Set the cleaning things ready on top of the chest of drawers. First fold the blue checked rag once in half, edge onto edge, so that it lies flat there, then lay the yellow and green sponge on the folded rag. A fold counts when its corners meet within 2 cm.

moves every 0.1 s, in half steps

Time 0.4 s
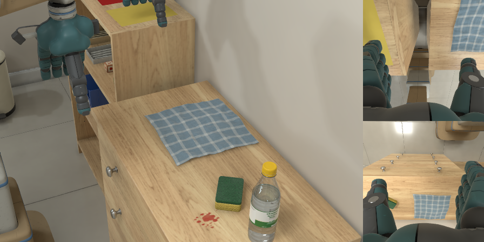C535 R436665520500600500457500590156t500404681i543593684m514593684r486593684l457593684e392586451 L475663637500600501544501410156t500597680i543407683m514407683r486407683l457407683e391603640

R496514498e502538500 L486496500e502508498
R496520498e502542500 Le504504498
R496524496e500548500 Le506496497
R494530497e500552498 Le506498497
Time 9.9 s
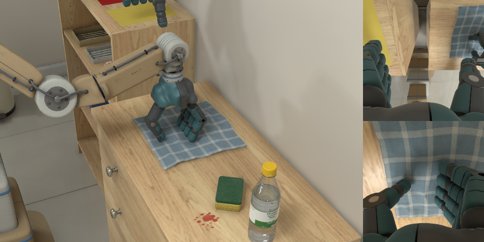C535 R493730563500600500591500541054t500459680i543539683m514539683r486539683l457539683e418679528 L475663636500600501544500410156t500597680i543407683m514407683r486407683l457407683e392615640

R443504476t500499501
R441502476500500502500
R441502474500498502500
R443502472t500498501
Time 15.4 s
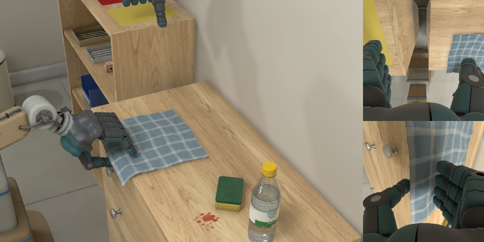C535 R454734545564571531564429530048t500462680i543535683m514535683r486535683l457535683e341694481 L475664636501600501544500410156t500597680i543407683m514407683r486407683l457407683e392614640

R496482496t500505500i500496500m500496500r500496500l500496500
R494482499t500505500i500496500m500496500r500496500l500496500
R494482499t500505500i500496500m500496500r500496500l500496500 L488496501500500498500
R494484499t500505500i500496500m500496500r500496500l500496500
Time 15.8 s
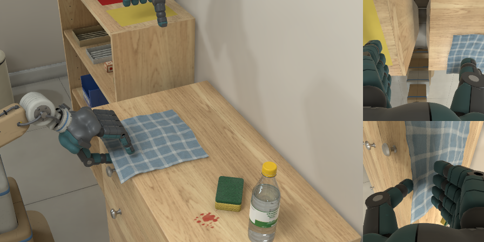C535 R453731544564571531564429530037t500467680i543530683m514530683r486530683l457530683e342692478 L475663637501600501544500410156t500597680i543407683m514407683r486407683l457407683e392614640

R494490499t500505500i500496500m500496500r500496500l500496500
R494496499t500505500i500496500m500496500r500496500l500496500
R494498499t500505500i500496500m500496500r500496500l500496500
R494496499t500505500i500496500m500496500r500496500l500496500
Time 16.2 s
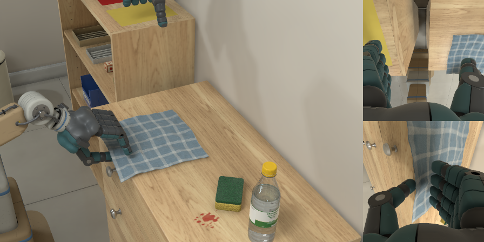C535 R453731543564571531564429530029t500471680i543526683m514526683r486526683l457526683e341691477 L475664636501600501544500410156t500597680i543407683m514407683r486407683l457407683e392615640

R494496499t500505500i500496500m500496500r500496500l500496500
R494496501t500505500i500496500m500496500r500496500l500496500
R494496501t500505500i500496500m500496500r500496500l500496500
R494496501t500505500i500496500m500496500r500496500l500496500
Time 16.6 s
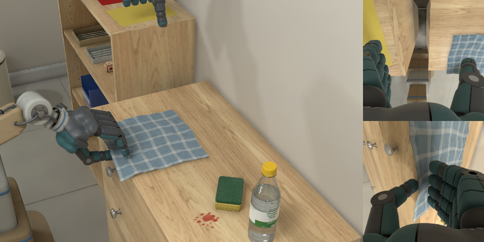C535 R452730543564571531564429530018t500477680i543521683m514521683r486521683l457521683e341691476 L475664636501600501544500410156t500597680i543407683m514407683r486407683l457407683e392615640

Rt500505500i500496500m500496500r500496500l500496500
R496496500t500505500i500496500m500496500r500496500l500496500
R496494500t500505500i500496500m500496500r500496500l500496500
R498494500t500505500i500496500m500496500r500496500l500496500
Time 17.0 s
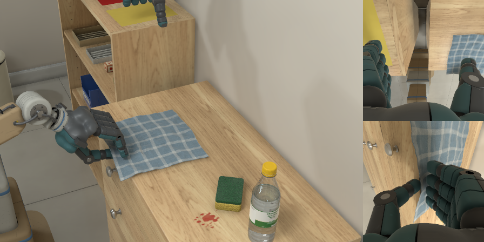C535 R451730543564571531564429530008t500482680i543516683m514516683r486516683l457516683e340691476 L475664636501600501544500410156t500597680i543407683m514407683r486407683l457407683e392614640

R498494500t500505500i500496500m500496500r500496500l500496500
Rt500505500i500496500m500496500r500496500l500496500
Rt500505500i500496500m500496500r500496500l500496500
Rt500505500i500496500m500496500r500496500l500496500
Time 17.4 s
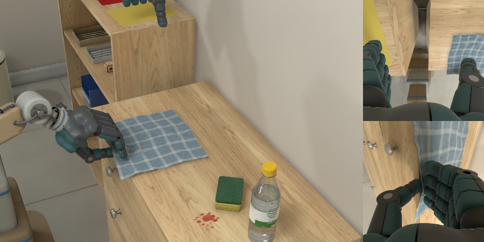C535 R452730543564571531564429530000t500487680i543511683m514511683r486511683l457511683e341691476 L475664636501600501544500410156t500597680i543407683m514407683r486407683l457407683e392614640

R500486502t500505500i500496500m500496500r500496500l500496500
R502478504t500505500i500496500m500496500r500496500l500496500
R500482504t500505499i500496500m500496500r500496500l500496500
Rt500501499i500495500m500495500r500495500l500495500
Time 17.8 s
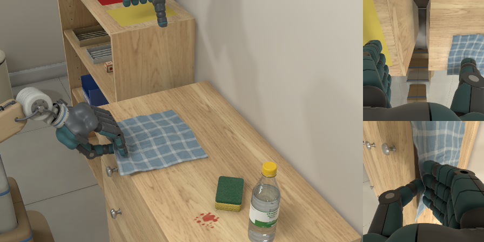C535 R452727543564571531564429530000t500488681i543509684m514509684r486509684l457509684e343690475 L475664636501600501544500410156t500597680i543407683m514407683r486407683l457407683e392614640

Ri500494500m500494500r500500499l500494500
Rt500508497i500497499m500497499r500497499l500497499
Rt500518492i500494497m500494497r500494497l500494497
Rt500527487i500491495m500491495r500491495l500491495
Rt500528485i500489495m500489495r500489495l500489495
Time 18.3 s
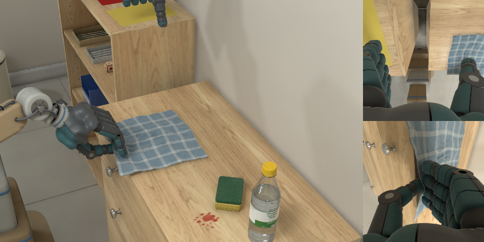C535 R452727543564571531564429530000t500488681i543507684m514507684r486507684l457507684e343690475 L475664637501600501544500410156t500597680i543407683m514407683r486407683l457407683e392615640

R498496500
hold
hold
hold
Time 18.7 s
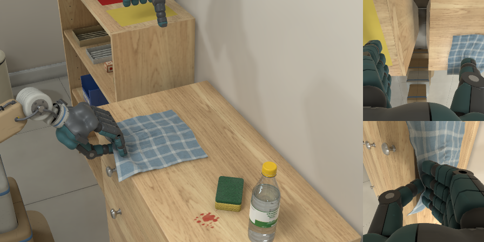C535 R452727543564571531564429530000t500489681i543507684m514507684r486507684l457507684e343690474 L475664637501600501544500410156t500597680i543407683m514407683r486407683l457407683e392615640

hold
hold
hold
hold
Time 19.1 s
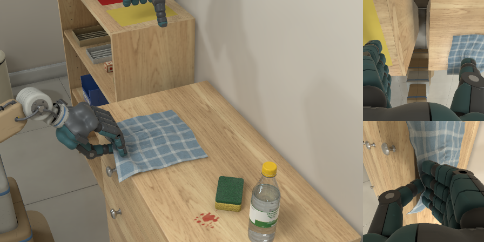C535 R452727543564571531564429530000t500489681i543507684m514507684r486507684l457507684e343690474 L475664637501600501544500410156t500597680i543407683m514407683r486407683l457407683e392615640

hold
R502492504493500513500
R507488507487500524500
R513486509483500530500
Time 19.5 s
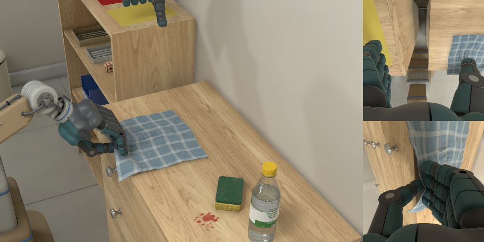C535 R453726544558577527570436533000t500489681i543507684m514507684r486507684l457507684e351690475 L475663636501600501544500410156t500597680i543407683m514407683r486407683l457407683e392614640

R515486508484500534500
R515484510484498534500
R515482510484498534500
R522480514484500534500
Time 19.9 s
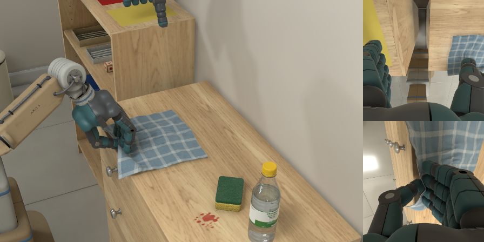C535 R457724545536592517583460540000t500489681i543507684m514507684r486507684l457507684e374691482 L475664636501600501544500410156t500597680i543407683m514407683r486407683l457407683e392615640

R532476517483500532500
R541476524485500528500
R547478527488500521500
R550482529492500515500
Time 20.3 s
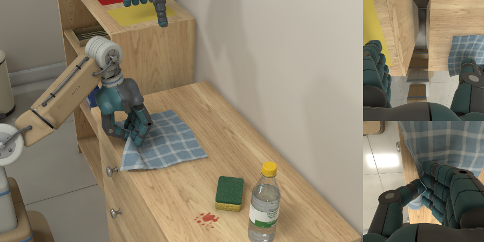C535 R465720549516598508589482542000t500489681i543507684m514508684r486508684l457507684e395690498 L475664637501600501544500410156t500597680i543407683m514407683r486407683l457407683e392615640

R549484527493500509500
R547488525497500506500
R545490523496500504500
R538492520498500502500
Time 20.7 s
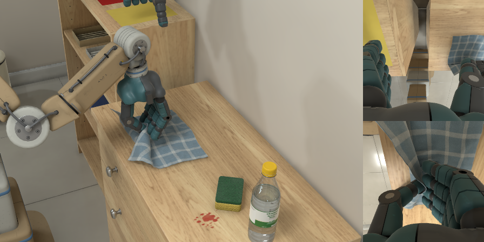C535 R477718555509600504590491543000t500489681i543507684m514508684r486508684l457507684e407686510 L475663637501600501544500410156t500597680i543407683m514407683r486407683l457407683e392615640

R528492517498500500500
R513494509
hold
hold
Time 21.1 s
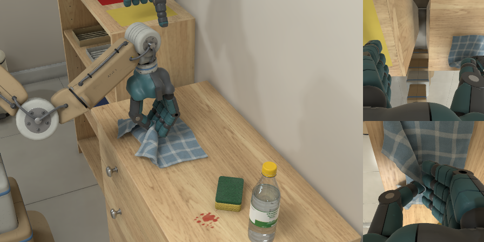C535 R481718557508600503590492543000t500489681i543508684m514508684r486508684l457507684e410684514 L476664637501600501544500410156t500597680i543407683m514407683r486407683l457407683e392615640

hold
hold
hold
hold
R494496499
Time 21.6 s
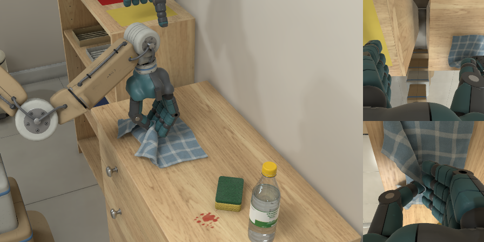C535 R481718557508600503590491543000t500489681i543508684m514508684r486508684l457507684e410684514 L475664637501600501544500410156t500597680i543407683m514407683r486407683l457407683e392615640

R479500492504500496500
R464504484507500489500
R451506475508500485500
R445506472508500483500
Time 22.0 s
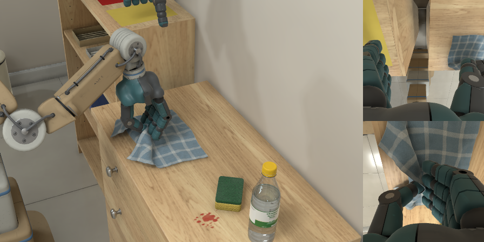C535 R474719554515599507589483543000t500489681i543507684m514508684r486508684l457507684e402688505 L475663636501600501544500410156t500597680i543407683m514407683r486407683l457407683e392615640

R443510474510500483500
R445512476512500481500
R449514478513500476500
R453514479513500472500 L486498502
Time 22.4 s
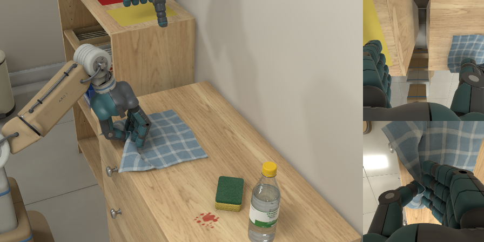C535 R464722549529595514585468541000t500489681i543507684m514508684r486508684l457507684e384691489 L475663636501600501544500410156t500597680i543407683m514407683r486407683l457407683e392615640

R458512481515502470500
R460510482515500472500
R464512484513500474500
R466512486511500477500
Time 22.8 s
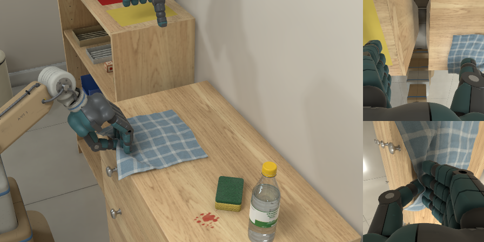C535 R455726544550583524575445536000t500489681i543507684m514507684r486507684l457507684e360690476 L475663636501600501544500410156t500597680i543407683m514407683r486407683l457407683e392615640

R471512489508500483500
R477508493505500487500
R487504495503500494500
R494500499502500498500
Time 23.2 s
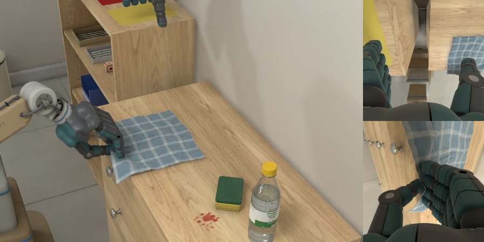C535 R451728543558577528569436533000t500489681i543507684m514507684r486507684l457507684e347689474 L475664637501600501544500410156t500597680i543407683m514407683r486407683l457407683e392615640

hold
hold
hold
hold
R500494502495500509500
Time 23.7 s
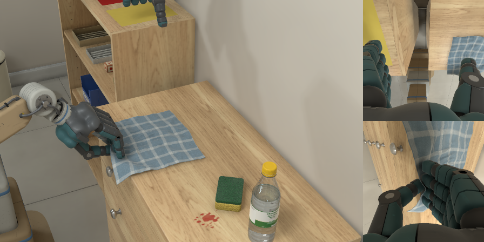C535 R451728542558577528569436533000t500489681i543507684m514507684r486507684l457507684e347689474 L475664636501600501544500410156t500597680i543407683m514407683r486407683l457407683e392615640

R502494504492500517500
R507496505489500523500
R507496505485502530500
R507494507484502534500
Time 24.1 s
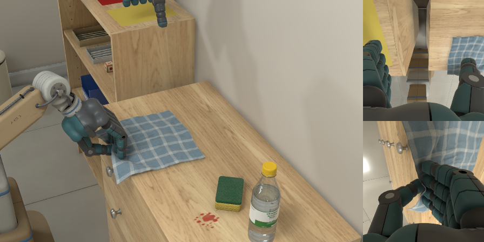C535 R452728543544587521579451537000t500489681i543507684m514507684r486507684l457507684e361691477 L475664636501600501544500410156t500597680i543407683m514407683r486407683l457407683e392615640

R507492507484500534500
R509492507483500532500
R511494507483500532500
R519494512483500532500
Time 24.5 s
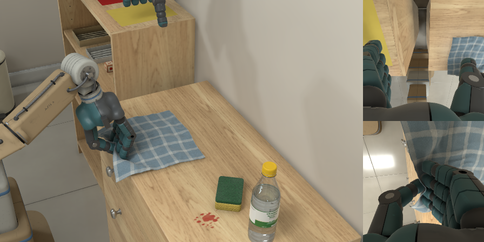C535 R454728544521597510588477541000t500489680i543508684m514508684r486508684l457507684e380693488 L475664637501600501544500410156t500597680i543407683m514407683r486407683l457407683e392615640

R532494518485500528500
R552492528490500519500
R568492535493500513500
R576492536493500511500
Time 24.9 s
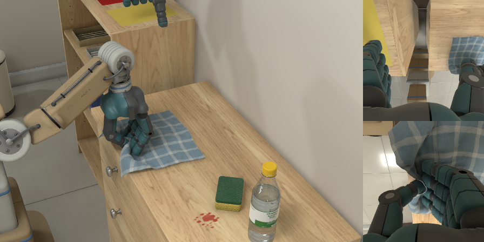C535 R465727549504600502591495542000t500489680i543508684m514508684r486508684l457508684e398691505 L475664637501600501544500410156t500597680i543407683m514407683r486407683l457407683e392616640

R574492536495500509500
R564492533495500509500
R553490526493500509500
R540490520495500507500
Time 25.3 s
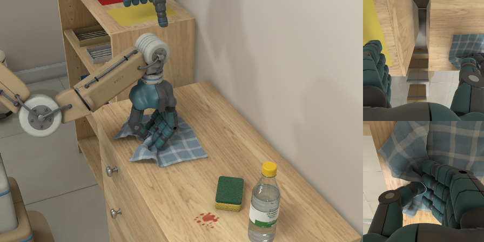C535 R480726556494600498591506542000t500489680i543508684m514508684r486508684l457508684e412683520 L475664637501600501544500410156t500597680i543407683m514407683r486407683l457407683e392616640

R528492513496500504500
R513496507
hold
hold
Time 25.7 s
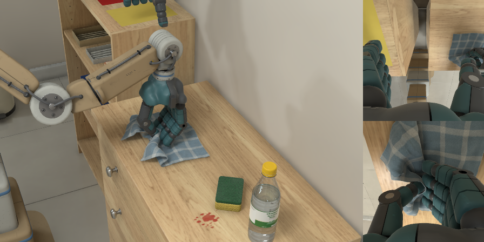C535 R484726558492600496590509542000t500489680i543508684m514508684r486508684l457508684e416680524 L475664637501600501544500410156t500597680i543407683m514407683r486407683l457407683e392616640

hold
R496496500
hold
R487490495503500494500
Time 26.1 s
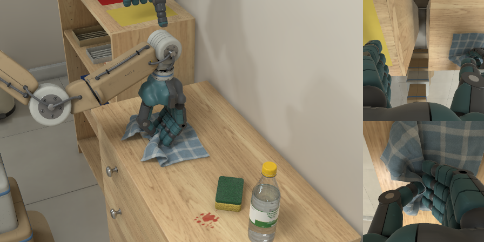C535 R484726558492600496591509542000t500489680i543508684m514508684r486508684l457508684e416680524 L475664637501600501544500410156t500597680i543407683m514407683r486407683l457407683e392616640

R468482485508500485500
R449476476511498477500
R439476473513498472500
R434482471515500470500
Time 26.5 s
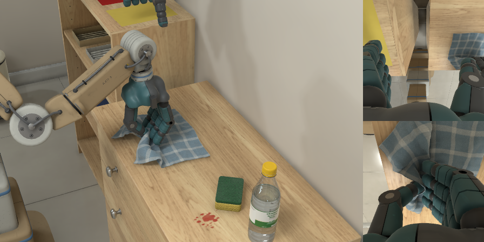C535 R475722553509600503590490543000t500489680i543508684m514508684r486508684l457507684e404688509 L475663636501600501544500410156t500597680i543407683m514407683r486407683l457407683e392616640

R433492473515500472500
R437502475517500472500
R443510476517500470500
R449514480517500468500
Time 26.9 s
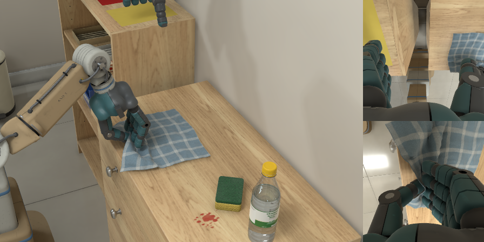C535 R462722548532594515585465540000t500489680i543508684m514508684r486508684l457507684e383691488 L475663637501600501544500410156t500597680i543407683m514407683r486407683l457407683e392615640

R456514483516500466500
R460516484516500466500
R464518486517500468500
R470516487513500474500
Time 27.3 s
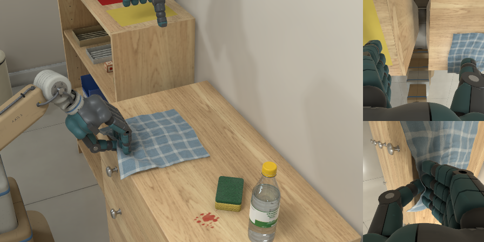C535 R454727544553581525573441535000t500489680i543508684m514508684r486508684l457507684e356691477 L475663636501600501544500410156t500597680i543407683m514407683r486407683l457407683e392615640

R479512492510500479500
R487506495506500485500
hold
hold
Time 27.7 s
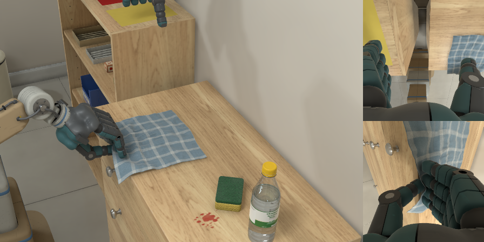C535 R452729543562573530566432531000t500489680i543507684m514508684r486508684l457507684e344691475 L475664637501600501544500410156t500597680i543407683m514407683r486407683l457407683e392615640

hold
hold
hold
R502496504502500496500
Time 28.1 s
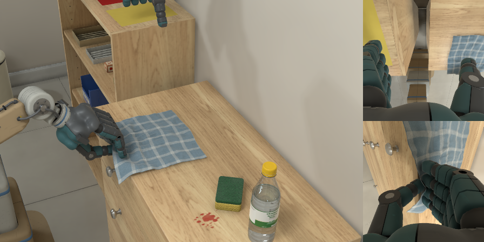C535 R452729543562573530566431531000t500489680i543507684m514508684r486508684l457507684e344691475 L475664636501600501544500410156t500597680i543407683m514407683r486407683l457407683e392615640

R509496507503500494500
R511496507503500492500
R511496507503500492500
hold
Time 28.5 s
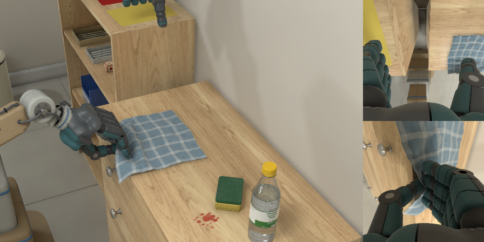C535 R455729545565569531562427530000t500489680i543507684m514508684r486508684l457507684e343692477 L475664637501600501544500410156t500597680i543407683m514407683r486407683l457407683e392615640

hold
hold
R496494500503500494500t500525486i500490495m500490495r500490495l500490495
R492492499505500489500t500511493i500502498m500502498r500502498l500502498
